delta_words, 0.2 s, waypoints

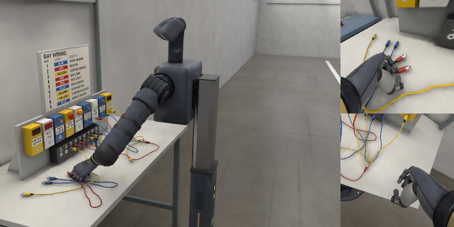R -69 595 2151, 41 84 -36, -76 53 37, 10, tips 18 29 107, 17 65 108, 6 43 75, -10 40 66, -22 39 60. L -435 807 1539, -25 88 40, 85 0 53, 11, tips 17 -29 106, 18 -65 108, 6 -43 74, -10 -40 66, -21 -39 60. Base. Camera 803, 1 29 96, 100 -2 0

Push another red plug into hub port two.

R right 0 open 1t500499500i500500500m500500500r500500500l500500500 L down 2 tipaway 0 close 6t500496500i500505500m500500500r500500499l500500500 B500500500
